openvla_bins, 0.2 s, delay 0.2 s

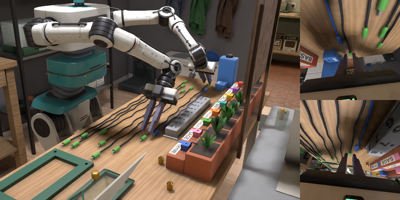R -10 103 1101, -36 88 -29, 87 21 -45, 20. L 305 -104 1617, 33 43 84, -87 -21 45, 20. Base. Camera 1412, 2 -92 -38

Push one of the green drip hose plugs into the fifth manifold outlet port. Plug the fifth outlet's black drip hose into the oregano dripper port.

126 133 126 128 128 128 40 130 130 132 128 128 128 41 128 128 128
